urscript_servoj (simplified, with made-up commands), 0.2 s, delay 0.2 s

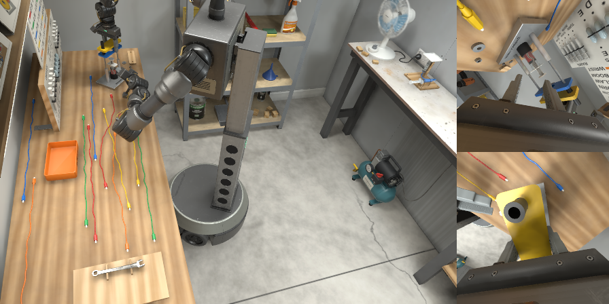R joints 103 11 -119 71 -69 20 70, 623 -158 1046, 0 0 -100, 99 -17 0, 51. L joints 39 19 -85 103 24 -37 -12, 533 -74 971, 72 -64 -27, 58 34 74, 43. Torso joints 839. Base. Camera -222 1304 2050, 7 -68 -73, -97 -22 12
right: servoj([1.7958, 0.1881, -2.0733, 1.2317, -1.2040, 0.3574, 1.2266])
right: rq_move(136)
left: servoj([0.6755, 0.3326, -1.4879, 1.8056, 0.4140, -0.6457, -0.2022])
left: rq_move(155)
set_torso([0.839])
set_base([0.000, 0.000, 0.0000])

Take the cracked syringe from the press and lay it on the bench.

right: servoj([1.7974, 0.1885, -2.0721, 1.2341, -1.2050, 0.3573, 1.2282])
right: rq_move(162)
left: servoj([0.4602, -0.0047, -1.3256, 1.5485, 0.7739, -0.6973, 0.0323])
set_base([0.000, 0.000, -0.0003])
